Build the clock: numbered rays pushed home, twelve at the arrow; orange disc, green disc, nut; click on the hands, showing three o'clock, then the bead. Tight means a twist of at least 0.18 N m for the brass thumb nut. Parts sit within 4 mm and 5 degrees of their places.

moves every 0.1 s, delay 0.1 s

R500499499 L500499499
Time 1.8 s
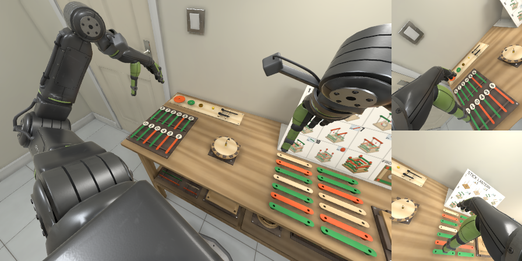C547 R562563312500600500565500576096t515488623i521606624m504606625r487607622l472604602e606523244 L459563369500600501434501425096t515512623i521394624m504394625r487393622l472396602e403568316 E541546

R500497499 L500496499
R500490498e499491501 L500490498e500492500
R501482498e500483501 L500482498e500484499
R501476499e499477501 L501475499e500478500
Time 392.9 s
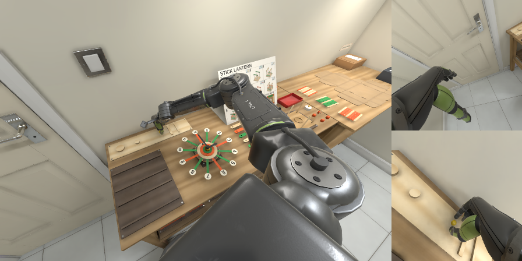C548 R451645384499600500437499578012t515527624i515565625m507544574r490540566l479539559e534562350 L360563206499600500566501425096t515512623i521394624m504394625r487393622l472396602e406568143 E459548

Rt500506500i500494500
R502502499t500505500i501493500
Rt500505500i501493500
Rt500505500i501492499
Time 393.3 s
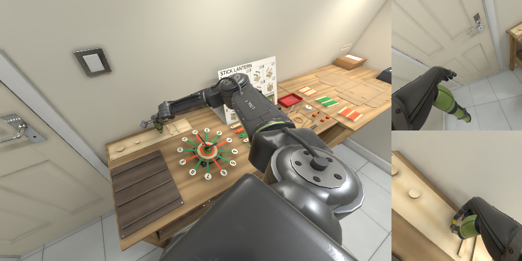C548 R451645384499600501437499578004t515534625i515561627m507544574r490540566l479539559e534562350 L360563206500600500566501425096t515512623i521394624m504394625r487393622l472396602e406568142 E459548

Rt500503499i501493498
Rt501507497i502489496m500500498r500501498l500501498
Rm500500497r500500497l501500497
Rt501510497i502489497m500500497
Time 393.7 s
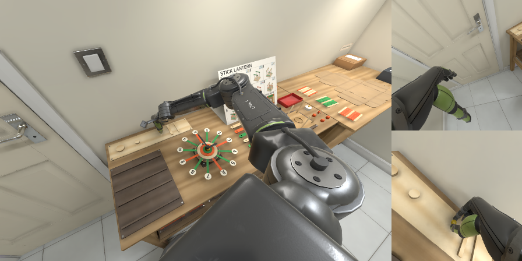C548 R451645384499600501437499578002t515534625i516559626m507544573r490540565l479539558e534562350 L360563206499600500566501425096t515512623i521394624m504394625r487393622l472396602e406568143 E459548

Rt501509498m500500497r500500497l501500498
Rm500500497r500500497l500500498
hold
Rm500500497r500500497l500500498
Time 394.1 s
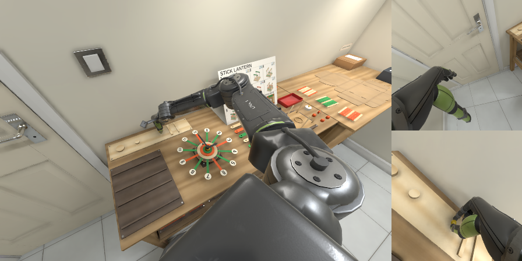C548 R451645384499600501437499578002t515535625i516559626m507544569r490540561l479539555e534562350 L360563206499600500566501425096t515512623i521394624m504394625r487393622l472396602e406568143 E459548

R502500498
R502497498i501490497m500500497r500501498l501501498
R502489499
R502478499500499501500
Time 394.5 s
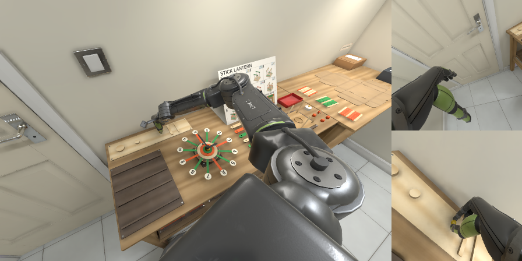C548 R451644384500600500437500578002t515534625i516558626m507544566r490540559l479540553e535561350 L360563206500600500566500425096t515512623i521394624m504394625r487393622l472396602e406568142 E459548

R506469497500497501500m500500499r500501499l500501499e512481503
R514466493500494500500e522476502
R525468486500487500500
R536473481500480500500
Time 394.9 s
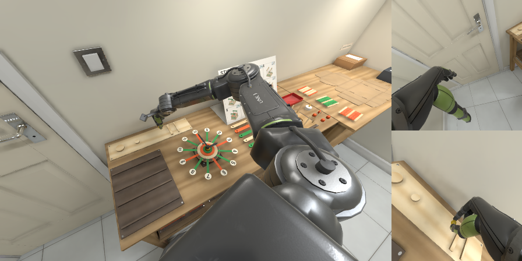C548 R457630381499600501429498570002t515534625i516558626m507544565r490541558l479541552e546552351 L361563206499600500566501425096t515512623i521394624m504394625r487393622l472396602e406568142 E459548

R548484475500475500500
R554491471500471500500
R554497471499471500500
R552499472499472500500
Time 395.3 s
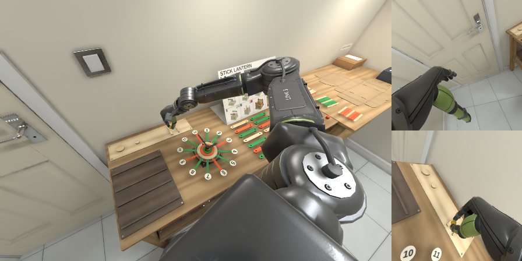C548 R475625371499600501409498541002t515534625i516558626m507544565r490541558l479541552e571549345 L360563206499600500566501425096t515512623i521394624m504394625r487393622l472396602e405568142 E459548

R550500473500472500500
R550500473500471500500
R549499473499472500500
R548500474499473500500
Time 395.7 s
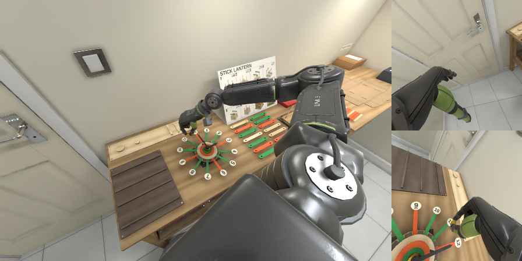C548 R497625360499600501400499500002t515534625i516558626m507544565r490541558l479541552e590551334 L360563206500600500566501425096t515512623i521394624m504394625r487393622l472396602e405568142 E459548

R543500477500476500500
R532502483500483500500
R521504489499489499500
R510507495499494499500
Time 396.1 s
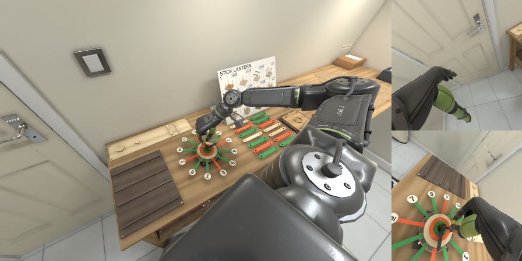C548 R513625351498600501405498470002t515534625i516558626m507544565r490541558l479541552e598553326 L360563206499600500566501425096t515512623i521394624m504394625r487393622l472396602e405568143 E459548

R503507499
R501505501
R501503501
hold
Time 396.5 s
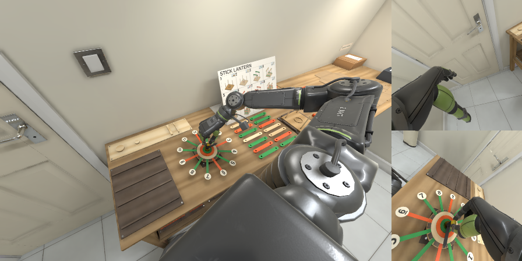C548 R515628351498600501406499467002t515534625i516558626m507544565r490541558l479541552e598553327 L360563206499600500566501425096t515512623i521394624m504394625r487393622l472396602e405568142 E459548

hold
hold
Rt502510497i501491497r499501499
hold
hold
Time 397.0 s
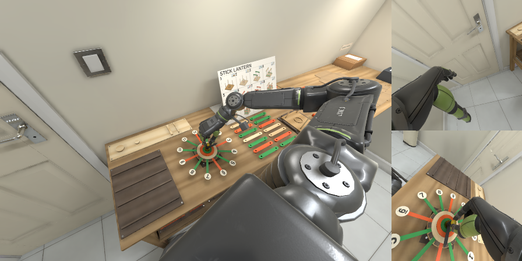C548 R515628351498600501406499467002t515534625i516558626m507544565r490542557l479541552e598553327 L360563206499600500566501425096t515512623i521394624m504394625r487393622l472396602e405568143 E459548

hold
hold
R499500499
hold
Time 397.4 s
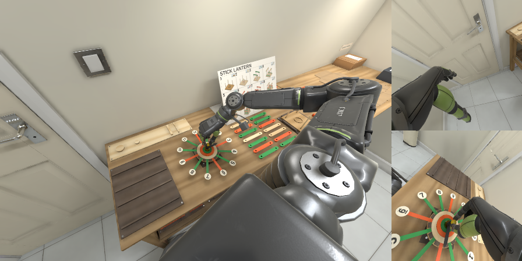C548 R514628350498600501406499467002t516535625i516558626m507544565r490542557l478541552e598553327 L360563206499600500566501425096t515512623i521394624m504394625r487393622l472396602e405568143 E459548

hold
R500499500
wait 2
R500500501
hold
R501500501
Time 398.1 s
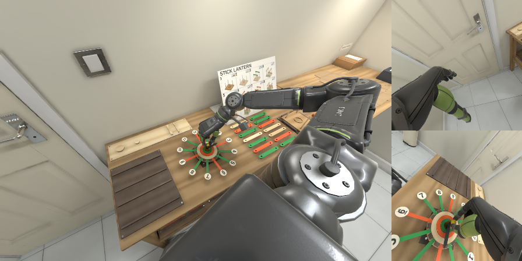C548 R514628351498600501406499467002t516535625i516558626m507544565r490542557l478541552e597553327 L360563206499600500566501425096t515512623i521394624m504394625r487393622l472396602e405568143 E459548

R501500501
hold
R500500500
hold
R500500500
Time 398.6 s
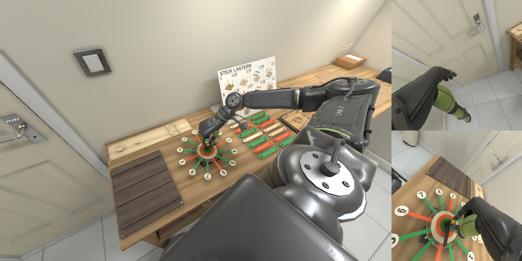C548 R514629351498600501406499467002t516535625i516558626m507544565r490542557l478541552e597553327 L360563206499600500566501425096t515512623i521394624m504394625r487393622l472396602e405568143 E459548

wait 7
R501500499
R501501499
R500502500
R500503500
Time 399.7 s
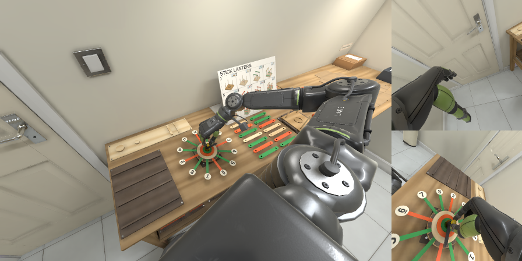C548 R515630351498600501406499467002t516535625i516558626m507544565r490542557l478541552e597553327 L360563206499600500566501425096t515512623i521394624m504394625r487393622l472396602e405568143 E459548

hold
R500501500
hold
hold
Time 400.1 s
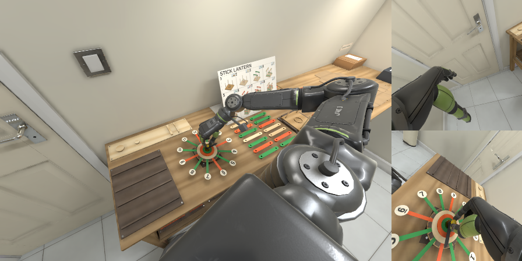C548 R514630351498600501406499467002t516535625i516558626m507544565r490542557l478541552e597553328 L360563206499600500566501425096t515512623i521394624m504394625r487393622l472396602e405568143 E459548

Rt500509497
hold
hold
Rt501505499i501495499
Rt501500500i500501500
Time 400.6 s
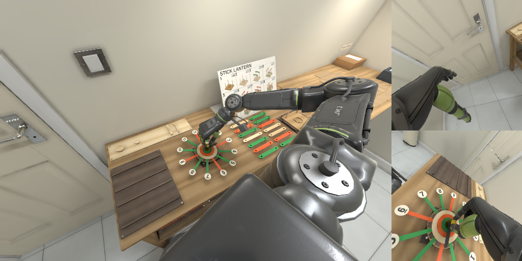C548 R514630351498600501406499467002t515535624i516558626m507544565r490542557l478541552e597553328 L360563206499600500566501425096t515512623i521394624m504394625r487393622l472396602e405568143 E459548

Rt501498500i500502500
Rt500496500i499504500
Rt500493500i499508499m500500502r500500502l500500502
Ri499506499m500501504l500499502
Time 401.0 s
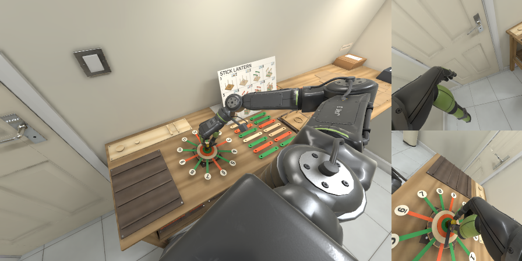C548 R514630351498600501406499467008t515530625i515563626m507544565r490542558l478541552e597553328 L360563206499600500566501425096t515512623i521394624m504394625r487393622l472396602e405568143 E459548

Rt500498500i500503499m500500504r500498506l501498505
Rm499500504l501498504
Ri500499500r500500504l500500503
Ri500499500m500500502r500500502l500500502
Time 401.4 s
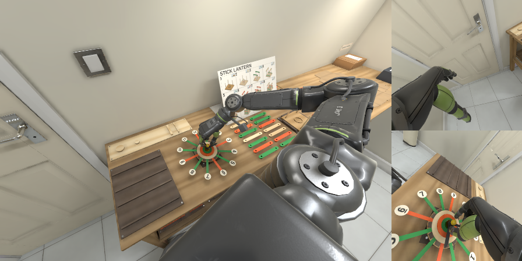C548 R514630351498600501406499467012t515528625i515566625m506544570r490540563l479539557e597553328 L360563206499600500566501425096t515512623i521394624m504394625r487393622l472396602e405568143 E459548

R500498500m500500502r500500502l500500502
R501497500m500500502
R501494500i500499500m500500502r500500502
R501491500m500500502
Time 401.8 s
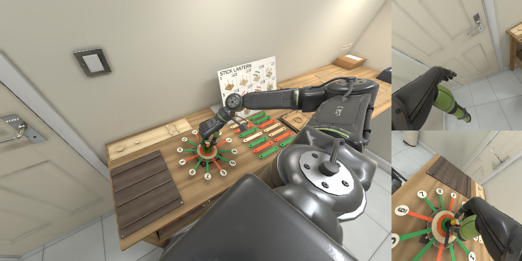C548 R515629351498600501406499467012t515528625i515566625m506544572r490540565l478539559e597553327 L360563206499600500566501425096t515512623i521394624m504394625r487393622l472396602e405568143 E459548

R501491500
R503494500
R506497501m500500501
R509499502500499500500
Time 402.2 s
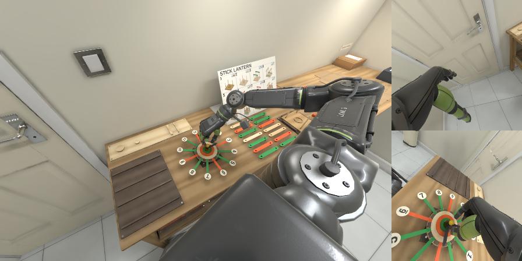C548 R516627351498600501406499467012t515528625i515565626m506544574r490540566l478539559e599553326 L360563206499600500566501425096t515512623i521394624m504394625r487393622l472396602e405568143 E459548

R510500502
R507500502
R504500501
hold
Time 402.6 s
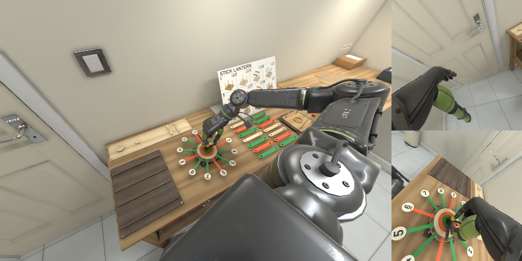C548 R519627352498600501406499466012t515528625i515565626m506544574r490540566l478539559e600553324 L360563206499600500566501425096t515512623i521394624m504394625r487393622l472396602e405568143 E459548

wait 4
R500500500
hold
R500501500
R501501501
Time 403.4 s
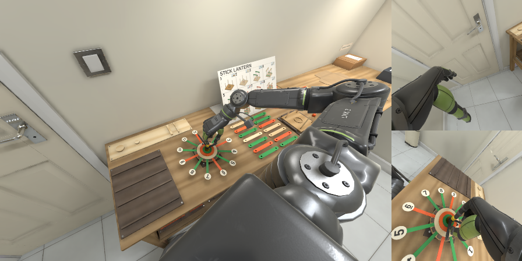C548 R519627352498600501406499466012t515528625i515565626m506544574r490540566l478539559e600553324 L360563206499600500566501425096t515512623i521394624m504394625r487393622l472396602e405568143 E459548

R501503501
R501504500
R502505500
hold
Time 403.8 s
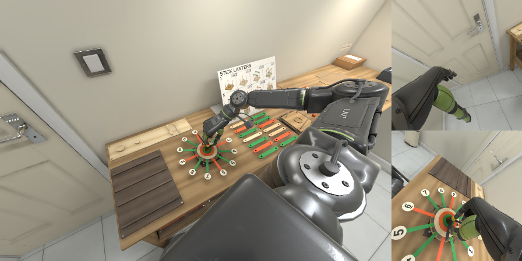C548 R519628352498600501406498466011t515528625i515564625m506544574r490540566l478539559e600553325 L360563206499600500566501425096t515512623i521394624m504394625r487393622l472396602e405568143 E459548

hold
R502505500
hold
hold
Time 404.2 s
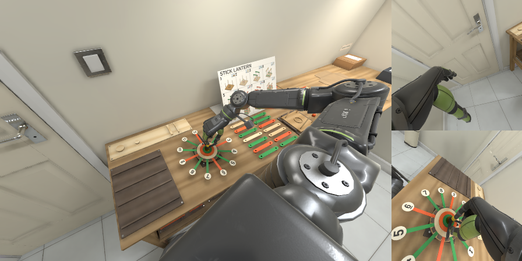C548 R519628352497600501406498466011t515528625i515564625m506544574r490540566l478539559e600553325 L360563206499600500566501425096t515512623i521394624m504394625r487393622l472396602e405568143 E459548

Ri499501501
Ri499502501
hold
hold
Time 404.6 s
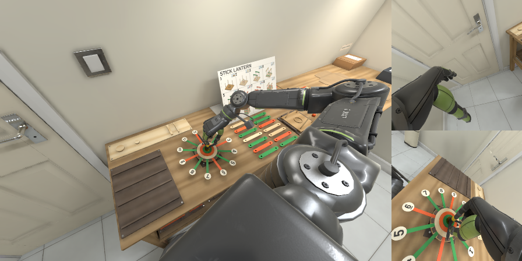C548 R519628352497600501406498466011t515528625i515565626m506544574r490540566l478539559e600553325 L360563206499600500566501425096t515512623i521394624m504394625r487393622l472396602e405568143 E459548

hold
hold
R503506502i500501500
hold
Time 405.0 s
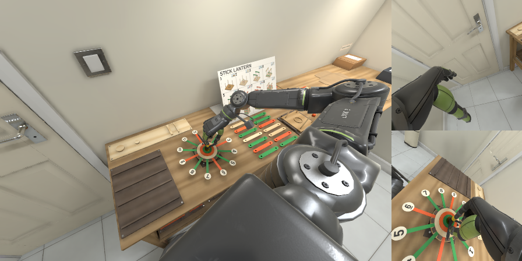C548 R519628352497600501406498466012t515528625i515565626m506544574r490540566l478539559e600553325 L360563206499600500566501425096t515512623i521394624m504394625r487393622l472396602e405568143 E459548

R503507501
R503508501
hold
hold
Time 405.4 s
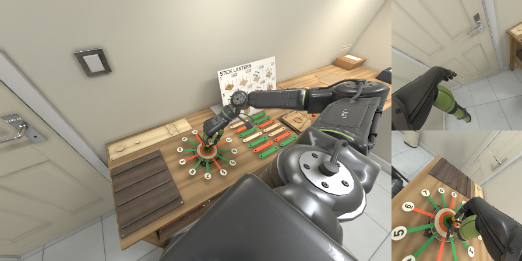C548 R519628352497600501406497466012t515528625i515565625m506544574r490540566l478539559e600553325 L360563206499600500566501425096t515512623i521394624m504394625r487393622l472396602e405568143 E459548

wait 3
R503508502
R504509502
R504509502
R504509503
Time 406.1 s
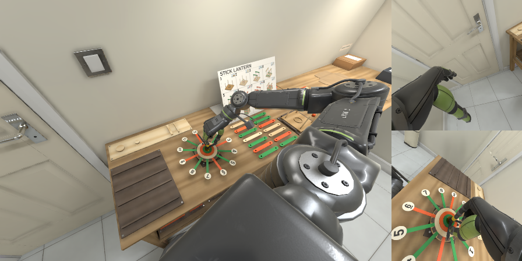C548 R519628353497600501406497466012t515528625i515565625m506544574r490540566l478539559e600553325 L360563206499600501566501425096t515512623i521394624m504394625r487393622l472396602e405568143 E459548

hold
hold
R503509502
Ri499500501
hold
Ri499500501
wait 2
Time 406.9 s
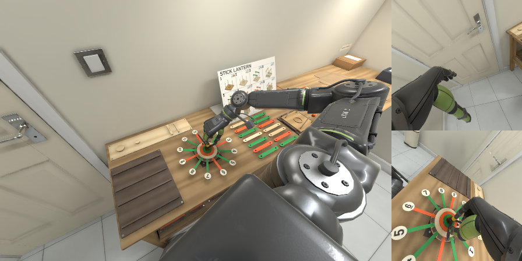C548 R519628353496600500406497466012t515528625i515565626m506544574r490540566l478539559e600553325 L360563206499600501566501425096t515512623i521394624m504394625r487393622l472396602e405568144 E459548

R503508502
R502506502
R501502502i500500499
R500498502i500499499
R499496501
R499495500
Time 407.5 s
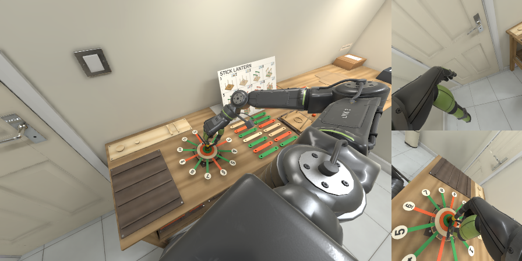C548 R519627352498600500406498466011t515528625i515564625m506544574r490540566l478539559e600553324 L360563206499600500566501425096t515512623i521394624m504394625r487393622l472396602e405568143 E459548

hold
hold
R500499500
hold
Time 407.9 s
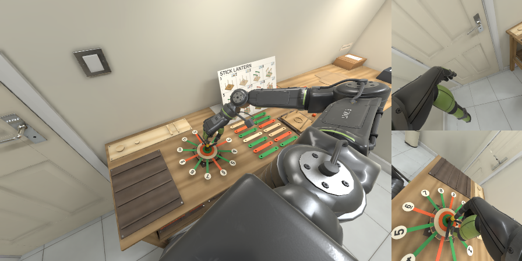C548 R519626352498600501406499466011t515528625i515564625m506544574r490540566l478539559e600553324 L360563206499600500566501425096t515512623i521394624m504394625r487393622l472396602e405568143 E459548

hold
R500496500
R500491500t500495499i500506500
R501483499500501500500t500483499i500518500
R503476497t500482500i500519500
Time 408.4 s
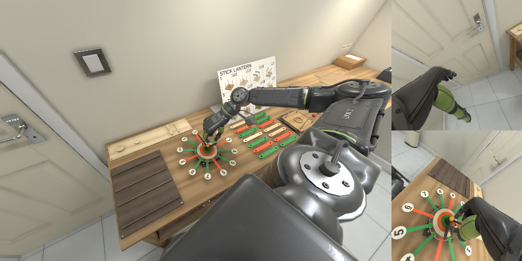C548 R519622352498600501406499467020t515523624i515571625m506544574r490540566l478539559e601552323 L360563206499600500566501425096t515512623i521394624m504394625r487393622l472396602e405568142 E459548

R509474494500502500500
R515475491500503501500e517505476
R523477486500505500500e521509468
R529479481500507500500
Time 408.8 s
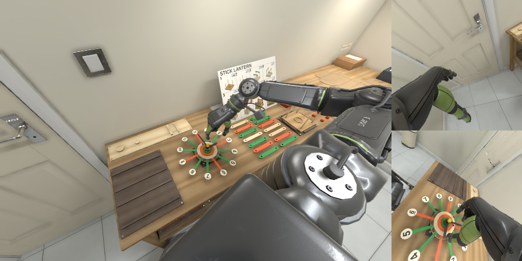C548 R526612348498600501404499471040t515510625i515584625m506544574r490540566l478539559e608554313 L360563206499600500566501425096t515512623i521394624m504394625r487393622l472396602e405568143 E459548

R534478478500509500500
R537476477499509500500
R535477478499508500500
R532479480499508499500e510508456
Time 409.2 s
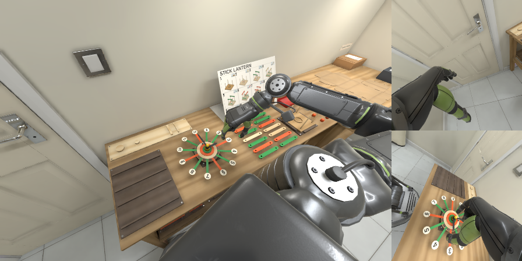C548 R541602339498600502401498485040t515509625i515584625m506544574r490540566l478539559e617557291 L360563206499600500566501425096t515512623i521394624m504394625r487393622l472396602e405568143 E459548

R525483485499506499500e506507466
R517488490500504500500
R510493495500503500500
R505496498
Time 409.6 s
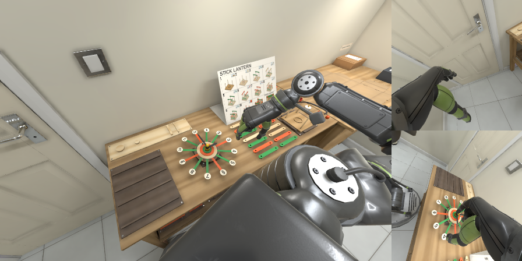C548 R550596333498600502400499492040t515509625i515584625m506544574r490540566l478539559e619559279 L360563206499600500566501425096t515512623i521394624m504394625r487393622l472396602e405568143 E459548

hold
hold
hold
hold
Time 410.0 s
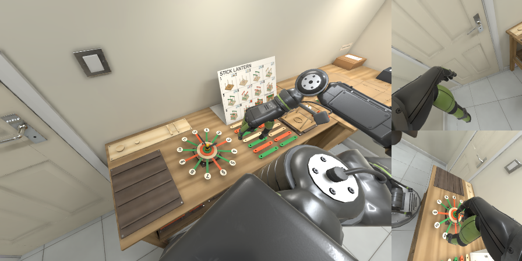C548 R551596333499600502400499492040t515509625i515584625m506544574r490540566l478539559e619559279 L360563206499600500566501425096t515512623i521394624m504394625r487393622l472396602e405568143 E459548

hold
R499500501
hold
hold
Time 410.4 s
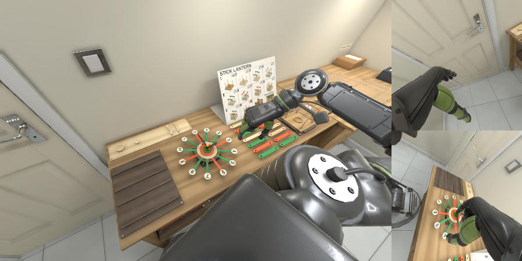C548 R550596333499600502400499492040t515509625i515584625m506544574r490540566l478539559e619559279 L360563206499600500566501425096t515512623i521394624m504394625r487393622l472396602e405568143 E459548

hold
hold
hold
hold
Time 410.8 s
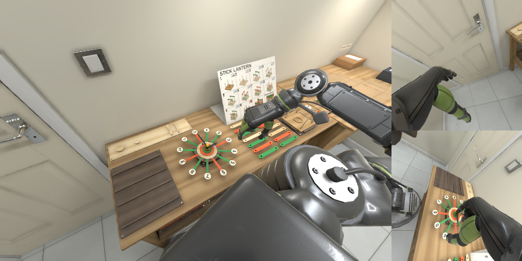C548 R550596333499600502400499492040t515509625i515584625m506544574r490540566l478539559e619559279 L360563206499600500566501425096t515512623i521394624m504394625r487393622l472396602e405568143 E459548

done
